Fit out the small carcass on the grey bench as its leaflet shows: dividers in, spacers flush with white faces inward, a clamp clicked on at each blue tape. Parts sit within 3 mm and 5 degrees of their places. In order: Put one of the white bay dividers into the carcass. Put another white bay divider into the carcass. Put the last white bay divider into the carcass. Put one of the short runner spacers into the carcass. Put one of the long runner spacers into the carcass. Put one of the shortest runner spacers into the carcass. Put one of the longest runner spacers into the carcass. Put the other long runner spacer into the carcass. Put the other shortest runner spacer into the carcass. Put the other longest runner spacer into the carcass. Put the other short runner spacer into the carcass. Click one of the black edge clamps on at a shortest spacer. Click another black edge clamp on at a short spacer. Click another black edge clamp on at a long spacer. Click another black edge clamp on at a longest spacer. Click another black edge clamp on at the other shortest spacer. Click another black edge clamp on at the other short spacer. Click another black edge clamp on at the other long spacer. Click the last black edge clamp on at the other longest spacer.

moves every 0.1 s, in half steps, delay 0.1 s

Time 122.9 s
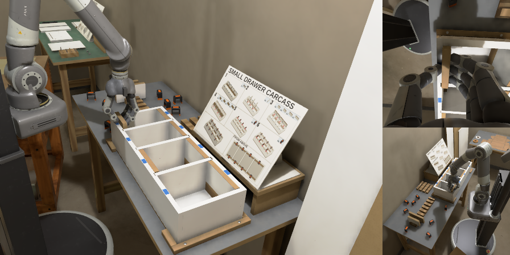C530 R436660554495600497587505549014t500480675i530517678m500517678r470517678e373518546

R503510503485500527500
R501510502485500527500
R502510501484500529500
R504510501484500529500
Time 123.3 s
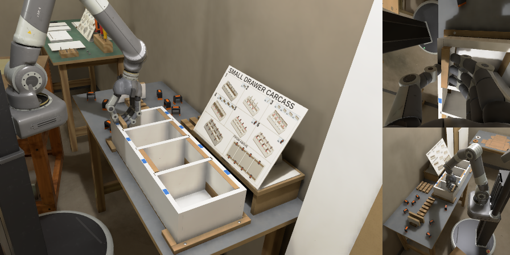C530 R436662555476596486583528547016t500478676i530517678m500517678r470517678e385522557

R501510502484500529500
R502510501484500529500
R502510501483500531500
R500512500484500529500t500506498i500497499m500496499r500498499
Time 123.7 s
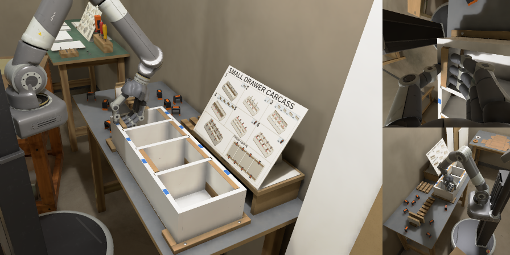C530 R437664555456586475575550543018t500477677i530518678m500518678r470518678e398531568

R498508499489500518500t500502500i500499500m500498500r500499500
R496502499t500499500i500501500m500500499r500501500
Rt500498500i500502500m500502500r500502500
R496502499t500496500i500503500m500503500r500503500
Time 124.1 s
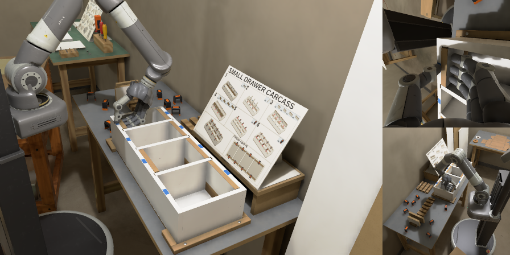C530 R438665555447580470569560539020t500476677i530519678m500519678r470520678e406538573

R498500499t500495500i500504500m500504500r500504500
Rt500494499i500506499m500507499r500506499
hold
Rt500499499i500503500m500503500r500503500
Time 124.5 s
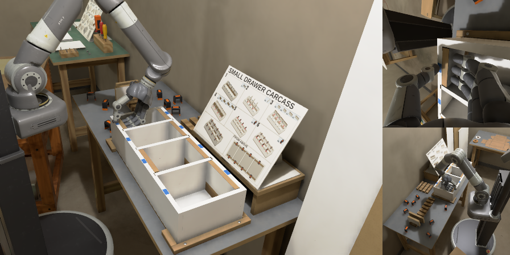C530 R437665555447579470569561539031t500471676i530524678m500525678r470525678e406538573

R500498500501500498500t500501499
R500482500505500491500t500502500
R500464500510500484500m500499500
R498448499514500477500r500499500
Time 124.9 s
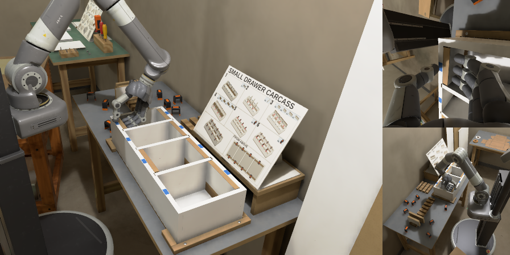C530 R437663555449581471571558540033t500471676i530526678m500527678r470527678e404536572

R497442505515502473500
R494454531513512476500
R492474560509524484500t500504500i500496500m500496500r500496500
R493490581505532489500t500502500i500499500m500498500r500499500
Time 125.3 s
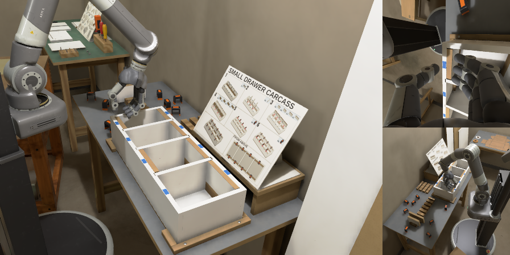C530 R437652560466593484583538541031t500472676i530526678m500526678r470526678e388524560

R491498589502534492500t500505498i500497499m500497499r500498499
R490502592502534492500t500501500i500499500m500499500r500499500
R490504592502536492500t500503500i500498500m500498500r500498500
R488506592502536492500t500499500i500501500m500501500r500501500
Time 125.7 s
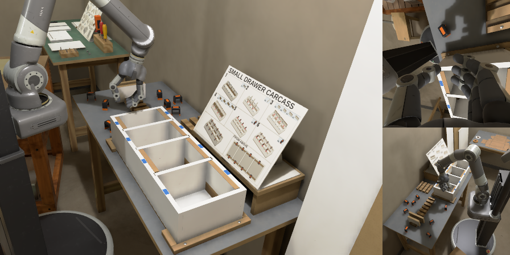C530 R435651578469595492592532521025t500475675i530524678m500523678r470524677e383523562

R487508594502536492500t500503500i500498500m500498500r500499500
R489508594503536490500t500501500i500499500m500499500r500500501
R490510592503536490500t500503500i500498500m500498500r500498500
R490510592502536492500t500499501i500499500m500500501r500499500e485508533
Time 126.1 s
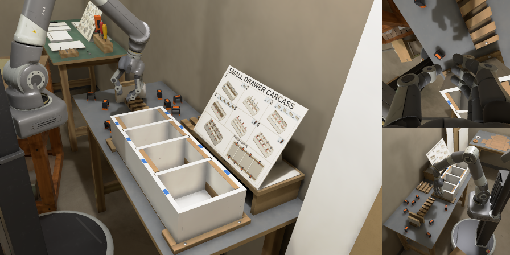C530 R432653602475597502596525491022t500477675i530522678m500522678r470523678e381523566

R489508594500536492500m500501500
R489508594498536491500
R488510592498536491500t500499500
R490510592498536491500
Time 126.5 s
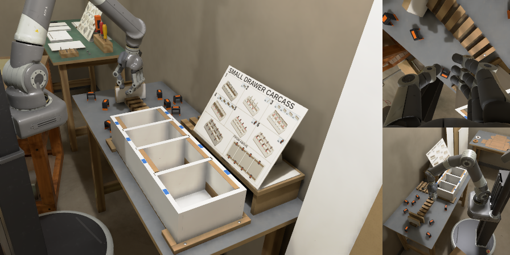C530 R430655623482598506591519464023t500476676i530522678m500522678r470522678e378526574

R489508594498534491500
R489510594498534493500i500501500m500499500
R487512594498536493500
R489512594496536493500
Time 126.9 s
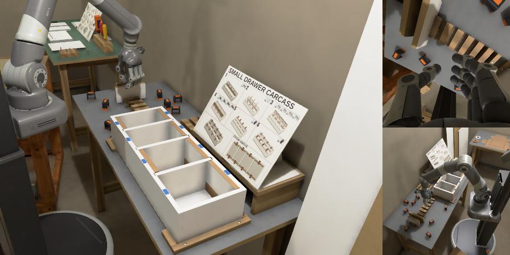C530 R428657644489599507579513440023t500476676i530522678m500522678r470522678e374530585

R489514594496536493500
R489516594496534493500
R490516591495532495500
R491514572497528495500
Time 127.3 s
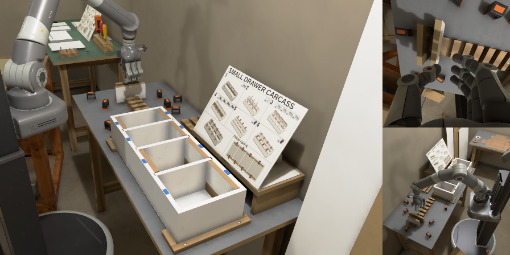C530 R425660665496600504561506421023t500476676i530522678m500522678r470522678e369539600

R493512550499520498500
R497504526501510498500
R502502509
hold
